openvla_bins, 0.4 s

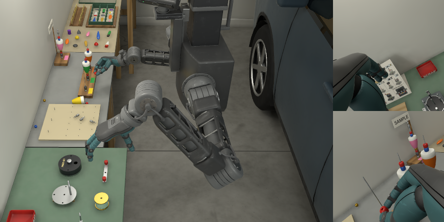R -371 -206 2126, -66 75 -7, -64 -52 57, 1, tips 15 36 124, 16 60 125, 7 44 66, -10 42 58. L -158 112 1149, -4 76 65, 99 -7 14, 96, tips 15 12 123, 21 -106 124, 4 -106 125, -13 -107 122. Base. Camera 1389, 4 -76 -65

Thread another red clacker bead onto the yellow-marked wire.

126 89 129 87 129 158 0 128 128 128 128 128 128 128 128 128 128 128 128 128 128 128 128 128 128 255 128 128 128 128 128 128 128 128 128 128 128 128 128 128 128
